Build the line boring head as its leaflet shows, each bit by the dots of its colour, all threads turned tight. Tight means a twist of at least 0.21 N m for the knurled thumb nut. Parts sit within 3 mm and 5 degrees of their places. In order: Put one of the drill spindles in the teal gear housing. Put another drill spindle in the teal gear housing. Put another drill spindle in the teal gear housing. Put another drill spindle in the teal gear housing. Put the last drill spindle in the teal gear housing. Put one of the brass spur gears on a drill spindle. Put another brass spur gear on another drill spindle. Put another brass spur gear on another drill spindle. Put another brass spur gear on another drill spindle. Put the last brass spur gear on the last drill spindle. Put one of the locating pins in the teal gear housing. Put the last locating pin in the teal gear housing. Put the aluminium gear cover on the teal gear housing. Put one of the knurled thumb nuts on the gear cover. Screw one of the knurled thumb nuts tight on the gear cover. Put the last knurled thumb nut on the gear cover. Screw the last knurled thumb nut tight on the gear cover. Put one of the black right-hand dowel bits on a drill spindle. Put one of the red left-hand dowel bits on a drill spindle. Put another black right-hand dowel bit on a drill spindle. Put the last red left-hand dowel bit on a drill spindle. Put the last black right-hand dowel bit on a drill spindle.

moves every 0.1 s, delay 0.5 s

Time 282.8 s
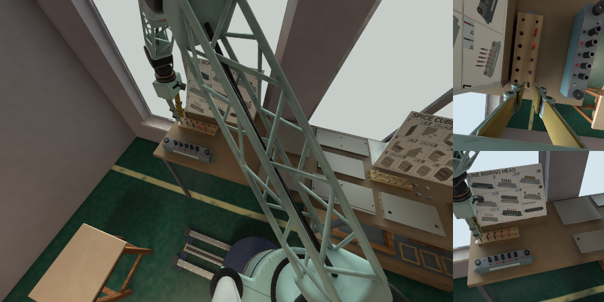C557 R432669421500600500468500405024e480510344

R500515500
R500519500
R500516500
R500509500
hold
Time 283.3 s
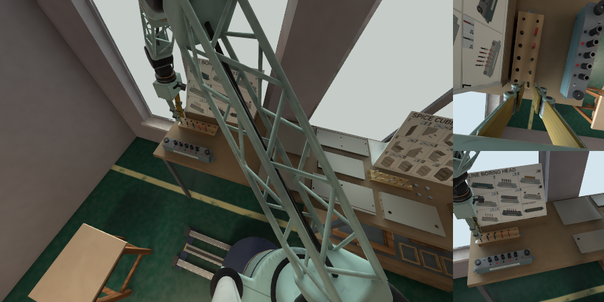C557 R432669421500600500468500405024e480510343

hold
R500500500501500500476
hold
R500500500500500500500
R500500500
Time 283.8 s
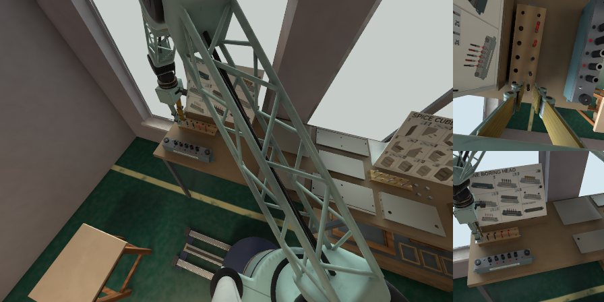C557 R432677421500600500468500405024e479515346

hold
hold
R500498500
R500489500
R500478498
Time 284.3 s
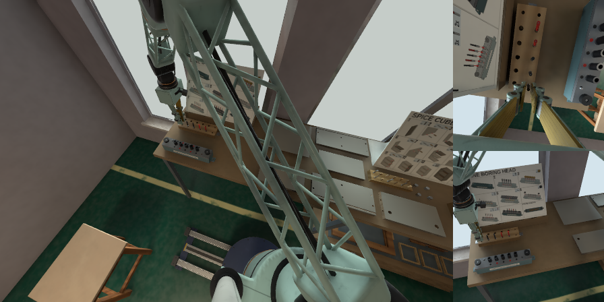C557 R432677421500600500468500405007e479514346

R500472491
R500473480
R499477466
R499482454
R499485448
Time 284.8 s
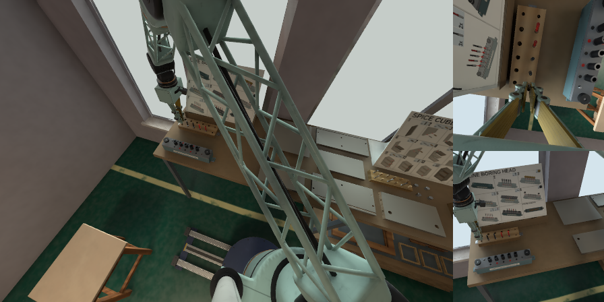C557 R432673421500600500468500405006e479513345

R500485447
R500486448
R500490453
R500499466
R500506479
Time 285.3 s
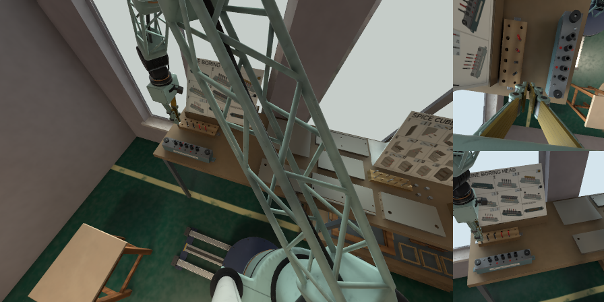C557 R431661404499600502468502405006e481498334

R500507491
hold
hold
hold
R500502500
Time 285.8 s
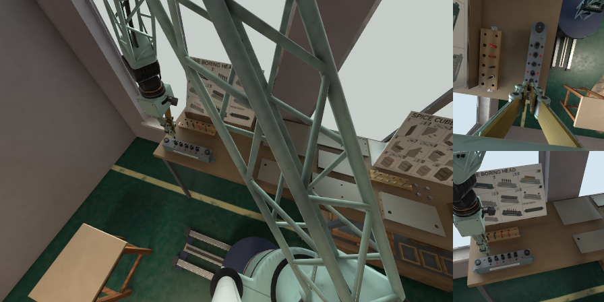C557 R431657381500600502468502405006e481484319

R499504500
R499509500
R500512500
R500514501
R500513501
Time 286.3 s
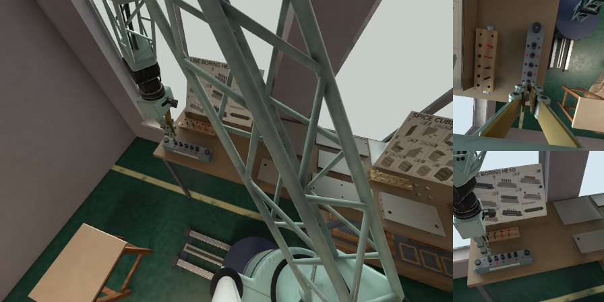C557 R431658379500600500468500405006e480484319

R500508500
hold
hold
hold
R500501500500500500515
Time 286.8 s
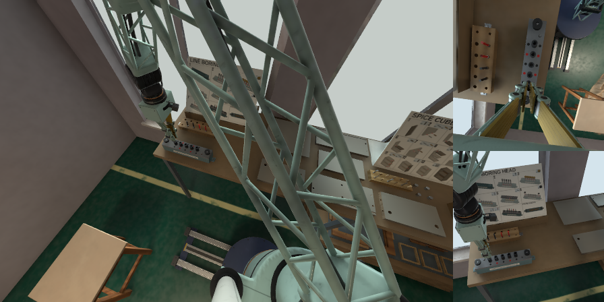C557 R431664379500600500468500405006e478487321

hold
hold
hold
hold
hold
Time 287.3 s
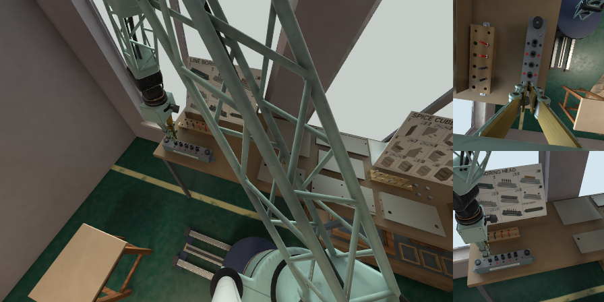C557 R431665379500600500468500405006e478488321

R500494500
R500484500
R501475501
R502471502499500500503
R507478509
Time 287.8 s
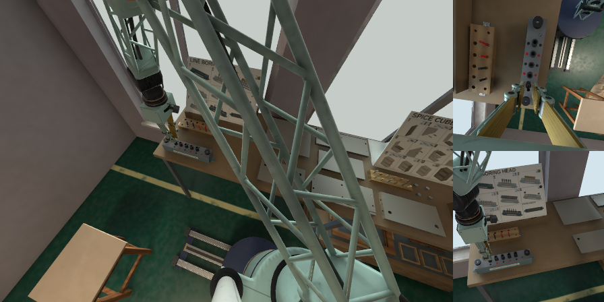C557 R431665379500600500468500405022e478488321

R516493517
R524508526
R530515533
R533517536
R534517538
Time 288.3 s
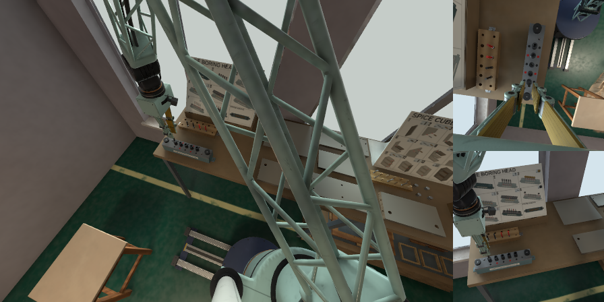C557 R432654380499600500468500405022e481483318

R533517536
R532518535
R526519529
R517517520
R509512510
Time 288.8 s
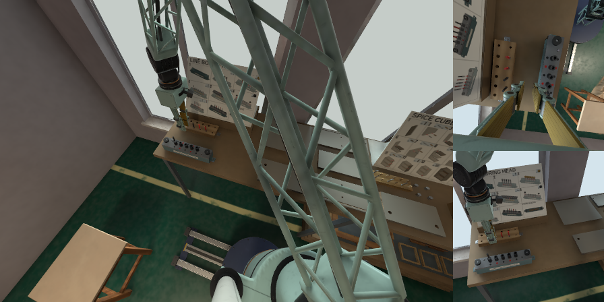C557 R446659396500600499468499405025e489487328

hold
hold
hold
hold
R500509500
